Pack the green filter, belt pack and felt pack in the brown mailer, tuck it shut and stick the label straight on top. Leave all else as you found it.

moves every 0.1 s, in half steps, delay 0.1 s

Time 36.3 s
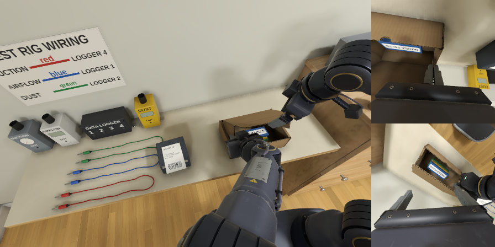C555 R560609337490594533442521422110e632561269 L530646336485567573403503477002e504558243

R444504528476472483500
R465518515481480486500
R484530499486488492500
R498528491493496496500
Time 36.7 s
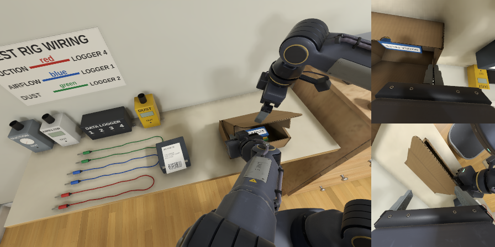C555 R550610342496599515459513410110e615560285 L530646336485567573403503477002e504558243

R502518492
R502508494
hold
hold
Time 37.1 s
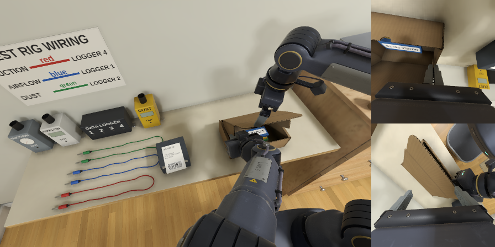C555 R550614340497599513460511409110e614561286 L530646336485567573403503477002e504558243

hold
L501498498501500498523
hold
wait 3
L501500498500500500500
